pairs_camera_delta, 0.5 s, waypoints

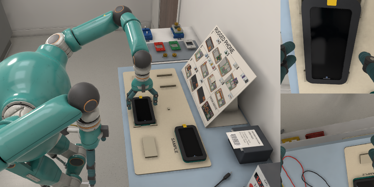R -128 185 736, 1 75 66, 1 -66 75, 126, tips 0 -75 146, 12 74 147, -12 74 147. L 9 45 1130, 1 75 66, 99 -9 9, 100, tips 0 59 147, 12 -58 149, -12 -58 149. Base. Camera 834, -1 -75 -66

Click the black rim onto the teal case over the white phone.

R: position x=-1 y=-1 z=+0 rotation rx=+0.0 ry=+0.0 rz=-0.1 | L: position x=-40 y=-77 z=-14 rotation rx=+0.0 ry=+0.2 rz=-0.2 grip=-9 thumb thumb_x=+0 thumb_y=-4 thumb_z=-1 index index_x=+0 index_y=+4 index_z=-2 middle middle_x=+0 middle_y=+5 middle_z=-2 | base forward=+0 left=+0 turn_left=+0.0
